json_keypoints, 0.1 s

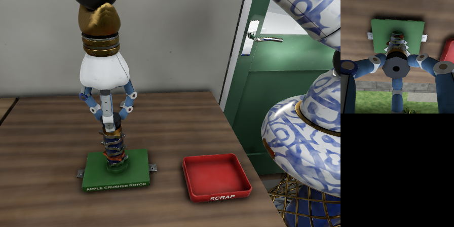R 619 15 181, 1 1 -100, -89 46 -1, 36, tips 0 -27 147, 21 13 146, -23 13 146. Base. Camera 562 390 478, -15 -78 -61, -99 14 6
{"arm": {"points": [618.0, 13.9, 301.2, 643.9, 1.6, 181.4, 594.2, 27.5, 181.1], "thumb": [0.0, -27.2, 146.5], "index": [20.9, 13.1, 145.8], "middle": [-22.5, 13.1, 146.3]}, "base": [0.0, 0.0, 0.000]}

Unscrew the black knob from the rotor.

{"arm": {"points": [618.1, 13.9, 301.9, 637.3, 2.7, 182.1, 600.1, 24.6, 181.8], "thumb": [0.0, -28.2, 146.5], "index": [21.9, 13.1, 145.8], "middle": [-23.5, 13.1, 146.3]}, "base": [0.1, 0.2, 0.000]}
